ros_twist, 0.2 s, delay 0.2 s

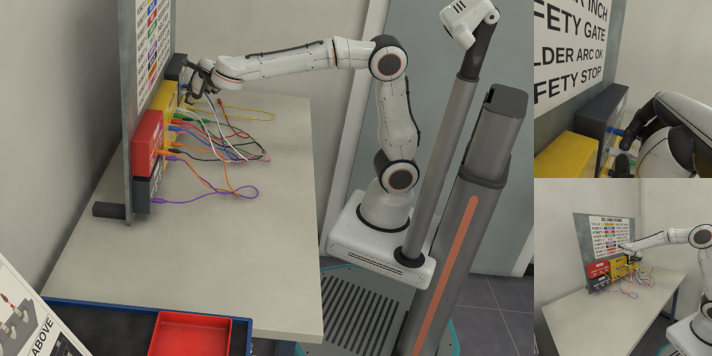R 716 111 164, 53 -5 -85, 35 -90 28, 0, tips 24 53 154, 27 80 157, 9 64 89, -14 61 79, -31 60 72. Base. Camera -103 1474 918, 30 -78 -55, -90 -42 11

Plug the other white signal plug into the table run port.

twist: {linear: {x: 0.019, y: 0.008, z: -0.001}, angular: {x: 0.00, y: 0.00, z: 0.00}}
gripper: {position: 0.000}
thumb: {thumb_x: 0.000, thumb_y: 0.000, thumb_z: 0.000}
index: {index_x: 0.000, index_y: 0.000, index_z: 0.000}
middle: {middle_x: 0.000, middle_y: 0.000, middle_z: 0.000}
ring: {ring_x: 0.000, ring_y: 0.000, ring_z: 0.000}
little: {little_x: 0.000, little_y: 0.000, little_z: 0.000}
cmd_vel: {linear: {x: 0.000, y: 0.000}, angular: {z: 0.00}}
